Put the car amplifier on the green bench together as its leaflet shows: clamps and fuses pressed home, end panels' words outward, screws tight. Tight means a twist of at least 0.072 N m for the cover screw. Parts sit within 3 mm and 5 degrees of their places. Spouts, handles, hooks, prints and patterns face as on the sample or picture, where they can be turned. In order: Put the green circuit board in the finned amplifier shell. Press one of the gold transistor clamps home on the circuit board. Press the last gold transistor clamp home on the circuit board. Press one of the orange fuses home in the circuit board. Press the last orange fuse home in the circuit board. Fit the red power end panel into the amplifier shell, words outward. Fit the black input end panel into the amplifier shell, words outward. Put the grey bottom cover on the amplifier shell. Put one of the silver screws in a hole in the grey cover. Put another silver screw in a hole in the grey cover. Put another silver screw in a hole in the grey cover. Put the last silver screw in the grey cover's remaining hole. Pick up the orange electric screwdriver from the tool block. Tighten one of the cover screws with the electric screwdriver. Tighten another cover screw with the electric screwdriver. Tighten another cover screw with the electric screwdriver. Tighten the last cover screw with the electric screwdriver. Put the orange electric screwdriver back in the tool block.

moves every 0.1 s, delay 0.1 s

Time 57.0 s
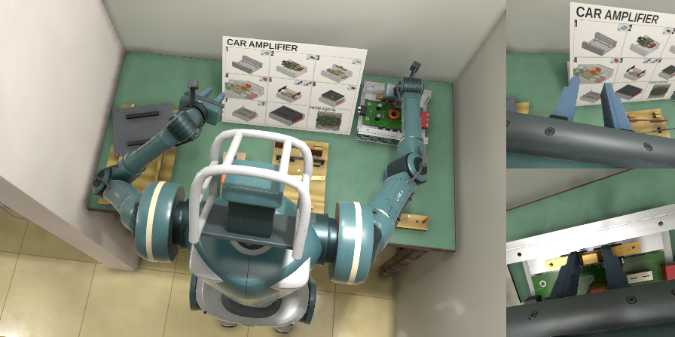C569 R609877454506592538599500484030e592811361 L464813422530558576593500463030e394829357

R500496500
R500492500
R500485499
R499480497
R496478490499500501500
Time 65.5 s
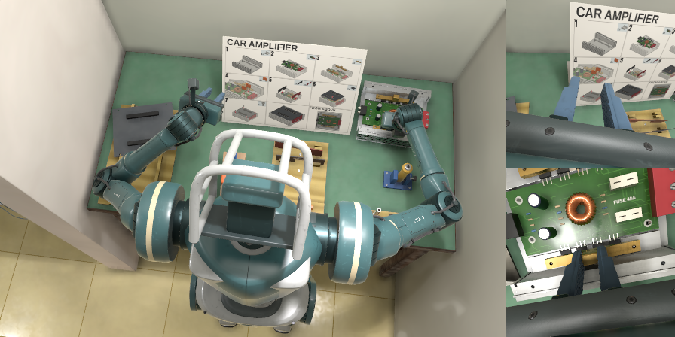C569 R603876424504596527599500484019e611814335 L464813422530558576593500463030e393829357

R500500500
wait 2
R500501500
R500503500
R500506500
R500508500
R500511501
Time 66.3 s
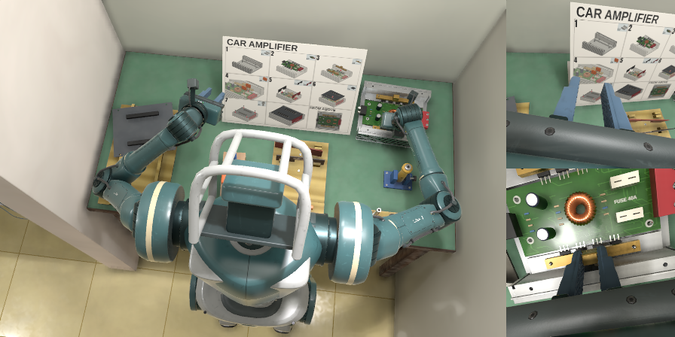C569 R603878424504596526599500484019e611815335 L464813422530557576593500463030e393829357

R500514501
R500516501
R500517501
hold
hold
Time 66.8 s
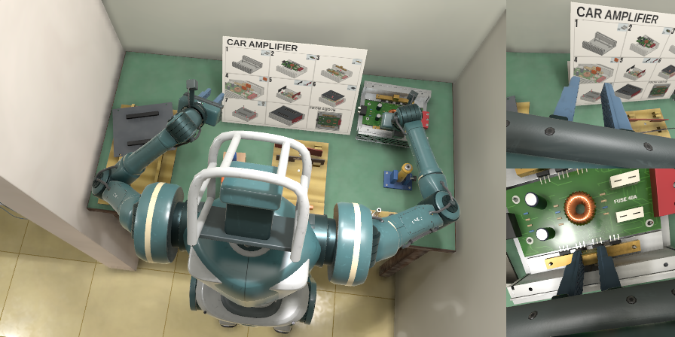C569 R603878424504596526599500484019e610815336 L464813421530557576593500463030e393829357

R500515501
R500512501
R500507500
R500503500
R499500500
R499498500
